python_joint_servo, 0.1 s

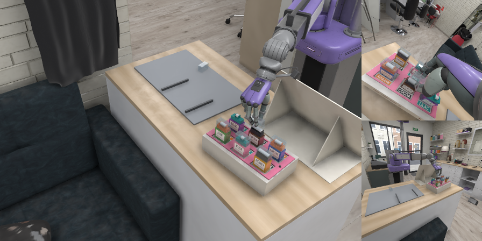R joints -27 94 120 -4 -56 20, 690 333 1051, -2 15 -99, 98 17 1, 20, tips 14 30 122, 24 66 123, 6 65 123, -8 29 66, -17 31 58. Torso joints 709. Base. Camera 1453 959 1869, -44 -61 -65, -82 58 1
arm.servo_j([-0.464, 1.635, 0.120, -0.071, -0.970, 0.358])
arm.gripper.move(0.020)
arm.move_thumb(0.014, 0.030, 0.122)
arm.move_index(0.024, 0.066, 0.123)
arm.move_middle(0.006, 0.065, 0.123)
arm.move_ring(-0.008, 0.029, 0.066)
arm.move_little(-0.017, 0.031, 0.058)
torso.move(0.709)
base.move(0.000, 0.000, 0.000)

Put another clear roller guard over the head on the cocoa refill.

arm.servo_j([-0.473, 1.628, 0.115, -0.087, -0.937, 0.372])
arm.gripper.move(0.006)
arm.move_thumb(0.015, 0.038, 0.120)
arm.move_index(0.023, 0.062, 0.122)
arm.move_middle(0.006, 0.060, 0.122)
arm.move_ring(-0.008, 0.030, 0.065)
arm.move_little(-0.016, 0.031, 0.059)
